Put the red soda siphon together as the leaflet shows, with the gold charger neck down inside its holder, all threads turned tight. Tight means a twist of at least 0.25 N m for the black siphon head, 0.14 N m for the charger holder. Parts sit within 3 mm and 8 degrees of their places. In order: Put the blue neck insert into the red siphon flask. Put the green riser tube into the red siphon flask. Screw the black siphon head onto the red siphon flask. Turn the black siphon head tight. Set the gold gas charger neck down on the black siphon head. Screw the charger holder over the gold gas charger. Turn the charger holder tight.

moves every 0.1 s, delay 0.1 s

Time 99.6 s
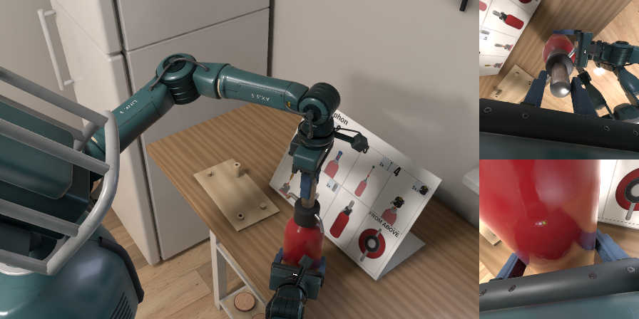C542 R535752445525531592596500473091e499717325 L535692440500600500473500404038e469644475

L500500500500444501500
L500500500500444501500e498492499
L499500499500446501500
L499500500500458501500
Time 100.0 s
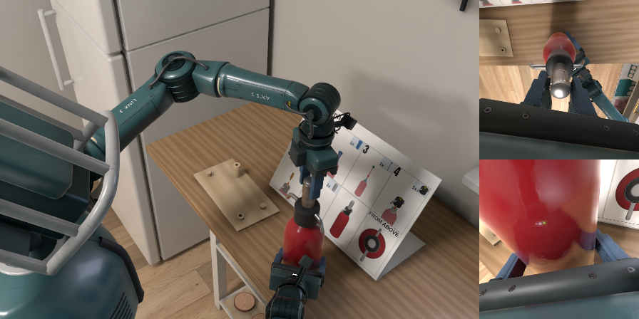C542 R535752445525531592596501473091e499717325 L535692440500600500552500414038e468642475

L500500500500473500500
L500500500500485500500
L500500500500491500477
hold
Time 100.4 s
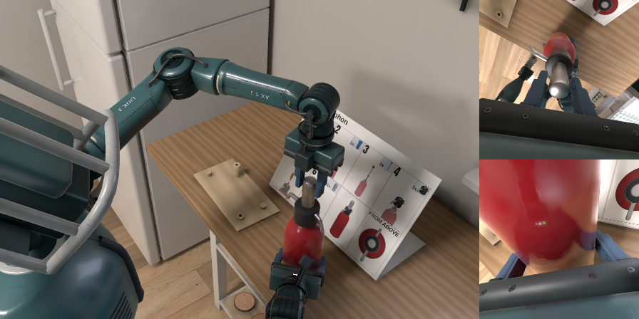C542 R535752445525531592596500473091e499717325 L535692440500600500579500439037e468641475

hold
hold
L500500500500502500500
L500500500500514500500
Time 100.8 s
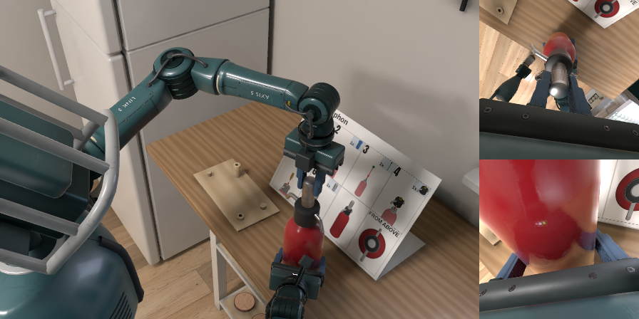C542 R535752445525531592596500473091e499717325 L535692440500600500580500440027e468641475

L500500500500530500500
L500500500500545499500
L499500500500554499500
L500500500500559499500
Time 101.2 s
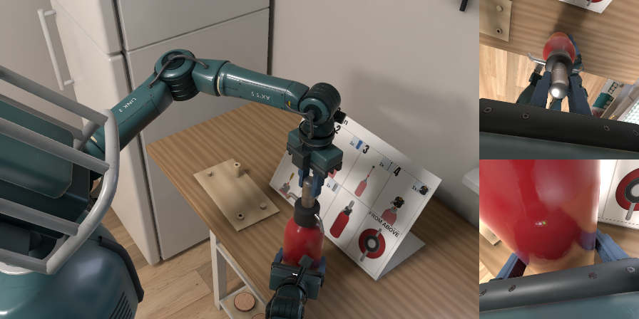C542 R535752445525531592596500473091e499717325 L535692440500600500552500414027e468643475

L500500500500560499500e500503501
L500500500500559498500
L500500500499560498500
L500500501499560499500
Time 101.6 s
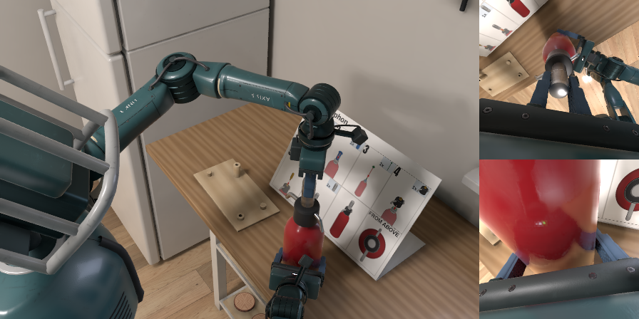C542 R535752445525531592596500473091e499717325 L535692440500600501468501405027e469644475

L500500500499561499500
L500500500499560499500e500503501
L500500500499560499500
L500500500499560499500
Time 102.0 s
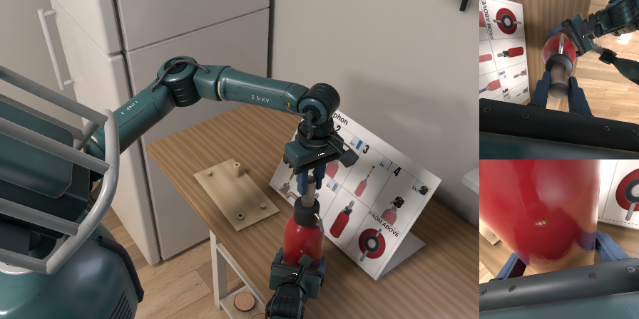C542 R535752445525532591596500473091e499717326 L535692440500600501404500474027e469647476

L500500500499560499500
L500500500499560499500
L500500500499560499500
L500500499499560499500e501502500
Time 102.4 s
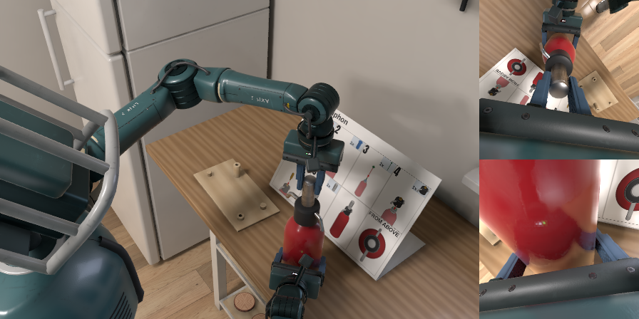C542 R535752445525532591596500473091e500717325 L535692440500600500412500548027e469649476

L500500499499559499500
L500500499500551499500
L500500500499542500500
L500500500499532500500
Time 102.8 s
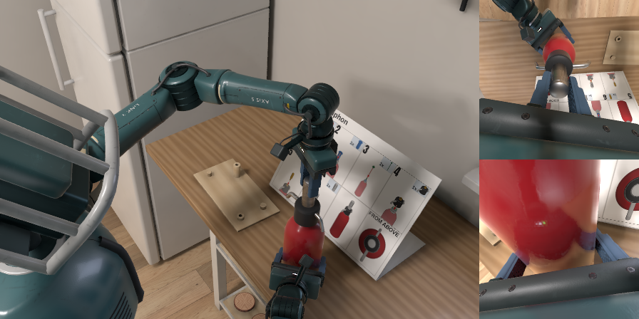C542 R535752445525531592596501473091e499717325 L535692440500600500483500599027e470650476

L500500500499523500500
L500500500499515500500
L500500500499510500500
hold
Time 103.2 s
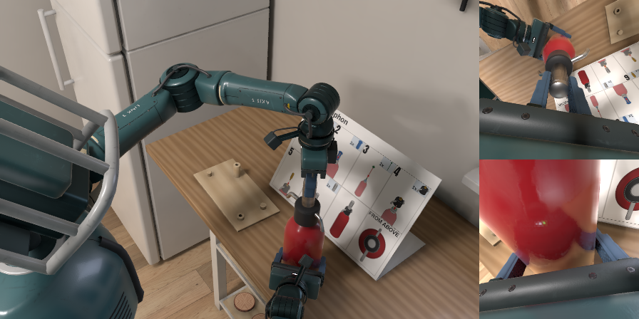C542 R535752445526531591596501473091e499717325 L535692440500600500513500599027e470651476

hold
L500500499499501500500
hold
R500500500500499499519 L500500500499501500523
hold
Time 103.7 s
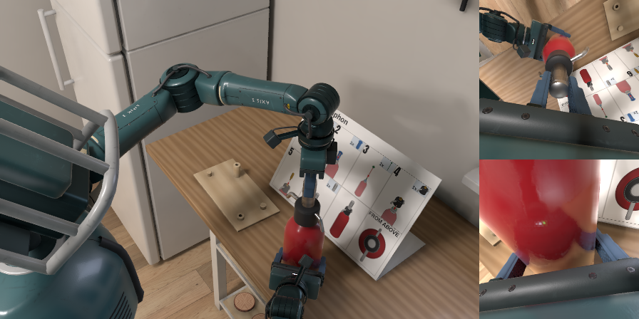C542 R535752445526531592596501473091e499717325 L535692440500600500515500599027e470651476

L500500500
hold
hold
hold
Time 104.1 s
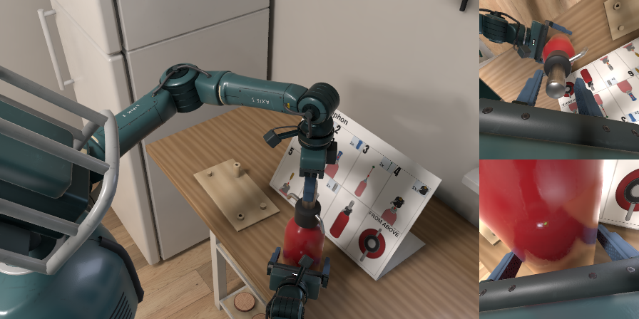C542 R535752445525531592596500474110e500717325 L535692440500600499516501599050e470651476

R500500499 L500499500
R498498494 L500495500
R496497487 L500489500
R493495477 L500480499
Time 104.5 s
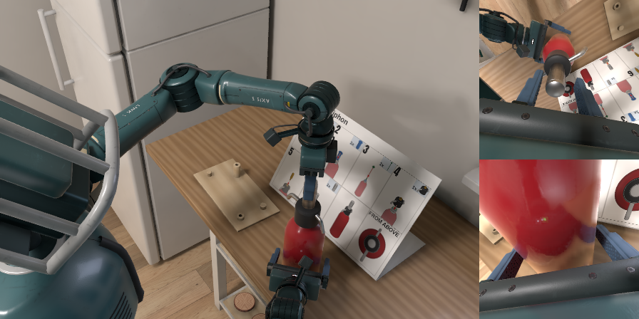C542 R534752443525531592596500474110e499718322 L535690440500600499516501599050e470650476

R491493468 L499472499
R489491463 L494470499
R488490461 L486472498e492484502
R489491462 L476479497
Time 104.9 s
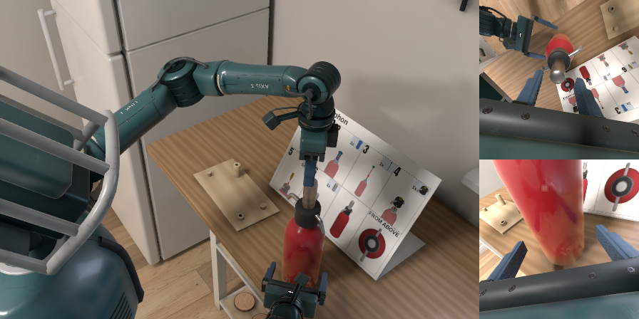C542 R530748428525531592596499474110e495723306 L533678440500600499516501599050e469645475

R490491464 L467486496
R492493473 L463493495
R495496483 L463495495e479495515
R498499492 L471497495e481489510
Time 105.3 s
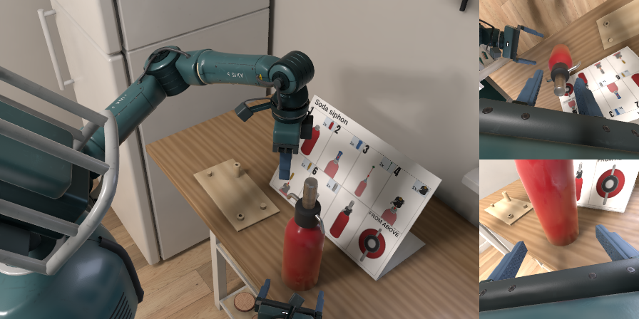C542 R527745416525531592596499474110e492723293 L518674438500600499516501599050e460642482

R499499498 L481499497
L491500498
hold
hold
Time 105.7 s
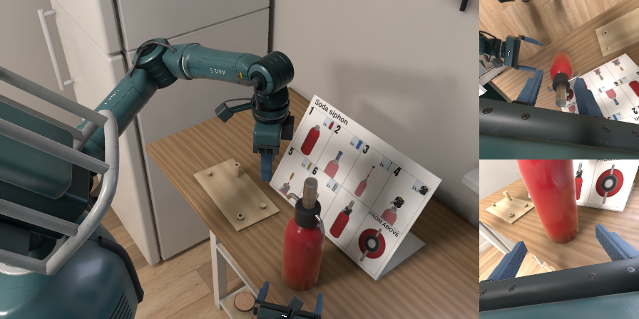C542 R527745415525531592596500474110e492723293 L513674437500600499516501599050e457641483

hold
hold
hold
hold
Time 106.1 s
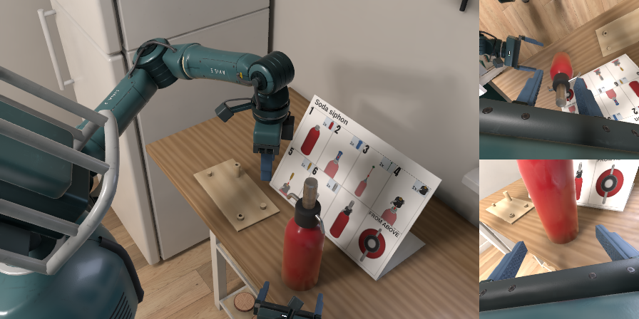C542 R527745415525531592596500474110e492723293 L513674437500600499516501599050e457641483

hold
hold
hold
hold
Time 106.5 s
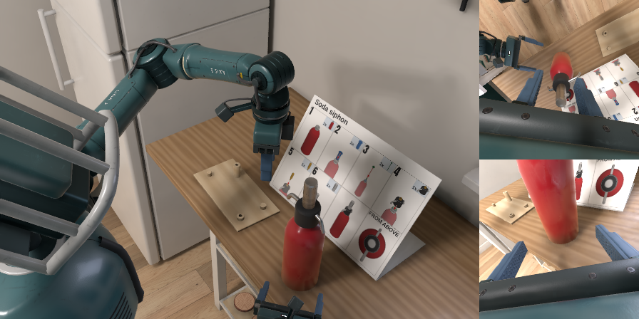C542 R527745415525531592596500474110e492723293 L513674437500600499516501599050e457641483

done
